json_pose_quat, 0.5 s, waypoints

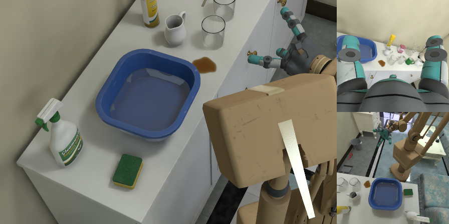R 446 -23 400, 87 49 -7, 49 -87 -8, 133, tips 0 -80 120, 70 40 120, -70 40 120. Camera -374 420 1509, 54 -10 -84, -29 -95 -8
{"arm": {"position": [0.446, -0.023, 0.400], "rotation": [0.199, -0.714, -0.160, -0.652], "gripper": 0.133, "thumb": [0.000, -0.080, 0.120], "index": [0.070, 0.040, 0.120], "middle": [-0.070, 0.040, 0.120]}}

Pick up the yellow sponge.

{"arm": {"position": [0.426, 0.109, 0.327], "rotation": [0.354, -0.774, -0.281, -0.443]}}
